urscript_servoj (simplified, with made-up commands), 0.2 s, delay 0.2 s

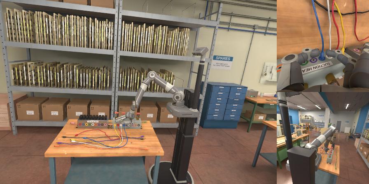R joints 35 55 29 111 80 -19 -92, 641 -83 87, 37 0 -93, 93 -4 37, 16, tips 0 -21 157, 30 124 158, 0 19 160, -30 125 157. Torso joints 979. Base. Camera 831 1587 925, -18 -95 -24, -98 16 8
servoj([0.6039, 0.9628, 0.5072, 1.9401, 1.4009, -0.3315, -1.6097])
rq_move(228)
set_thumb([0.000, -0.021, 0.157])
set_index([0.030, 0.124, 0.158])
set_middle([0.000, 0.019, 0.160])
set_ring([-0.030, 0.125, 0.157])
set_torso([0.979])
set_base([0.000, 0.000, 0.0000])

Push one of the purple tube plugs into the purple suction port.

servoj([0.5087, 0.8783, 0.5091, 2.0453, 1.5715, -0.4525, -1.3868])
rq_move(227)
set_thumb([0.000, -0.021, 0.158])
set_index([0.030, 0.125, 0.157])
set_base([0.000, 0.000, -0.0002])
